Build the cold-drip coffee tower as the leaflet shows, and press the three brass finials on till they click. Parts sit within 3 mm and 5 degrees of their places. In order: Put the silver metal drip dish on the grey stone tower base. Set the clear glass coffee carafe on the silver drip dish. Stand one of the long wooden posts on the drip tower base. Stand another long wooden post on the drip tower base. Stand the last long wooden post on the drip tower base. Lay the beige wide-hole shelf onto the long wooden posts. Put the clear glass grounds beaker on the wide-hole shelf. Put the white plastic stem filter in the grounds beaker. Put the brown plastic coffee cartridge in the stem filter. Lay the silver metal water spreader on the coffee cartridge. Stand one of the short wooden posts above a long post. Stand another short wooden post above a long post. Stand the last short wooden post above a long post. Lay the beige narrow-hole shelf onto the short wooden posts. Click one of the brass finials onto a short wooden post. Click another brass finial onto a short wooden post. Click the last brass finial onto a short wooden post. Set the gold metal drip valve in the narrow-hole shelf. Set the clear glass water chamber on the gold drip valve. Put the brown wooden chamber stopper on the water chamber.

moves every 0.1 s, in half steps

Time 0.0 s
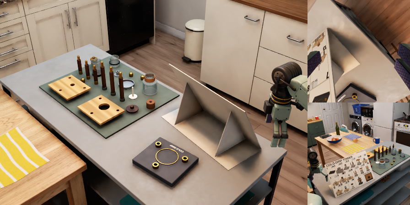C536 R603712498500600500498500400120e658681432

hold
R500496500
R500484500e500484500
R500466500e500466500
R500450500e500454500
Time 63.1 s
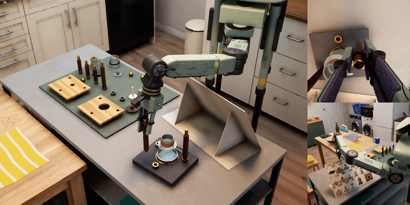C536 R492715508486598486429500570018e575676564

R557500434497490501500
R539500457498494499500
R519500480
hold
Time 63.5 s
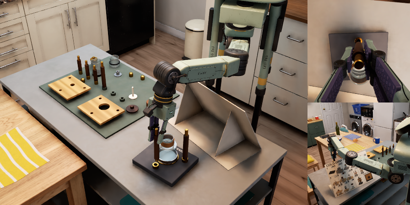C536 R501715497486598485425500566018e577676563

hold
hold
R495506496
R490512493
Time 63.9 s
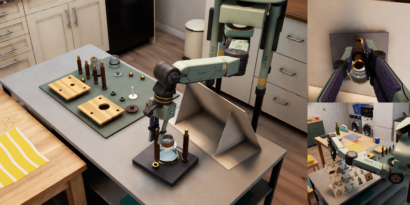C536 R501715497486598485425500566018e577676563

R490516493
R495516497
R499516497
R501516498
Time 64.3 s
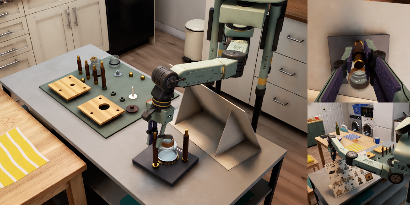C536 R500719496487598485425500566018e575678563

R500516500
R500514500
R500508500
hold
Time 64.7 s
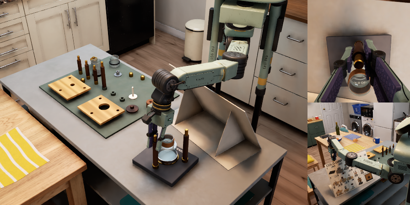C536 R500722496486598485425500566018e576679563

hold
R499500502500500500514
hold
hold
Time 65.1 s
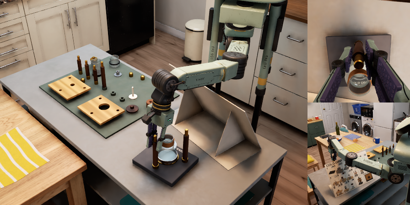C536 R500722496486598485425500566026e576679563

hold
hold
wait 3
R500484500
R500462500
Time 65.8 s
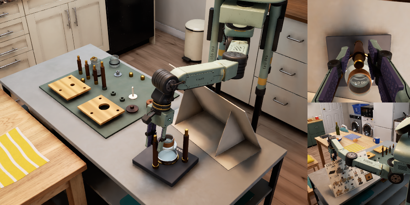C536 R500721496486598485425500566032e576679563

R500430500
R499410502500500500506
R495416511
R489434523
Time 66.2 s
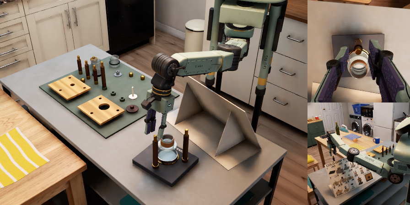C536 R499705497486598485425500566038e569672567

R474460548501502498500
R462482573502504496500
R452496594503504495500
R450500602503504495500
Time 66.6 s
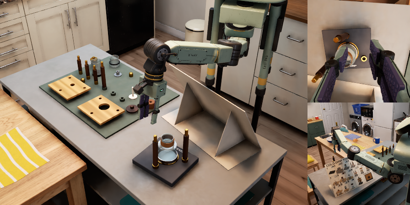C536 R492699511488598486427501568038e570668568

R450502602504504495500
R448502602506504496500
R447502603506504496500e476502508
R448502602504504497500
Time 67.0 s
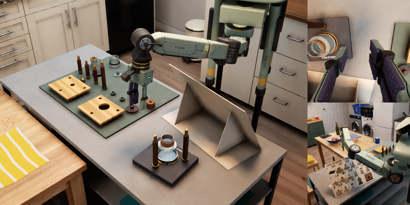C536 R482700532491599489428501570038e568667569

R447502603504506497500
R447500603504506495500
R446500607506504496500
R447502603504504495500
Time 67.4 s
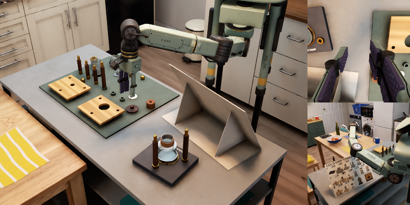C536 R471700553493599491431501572038e561666573

R447502603504504495500
R450502602504504497500
R449502604505504498500
R448502602505504498500
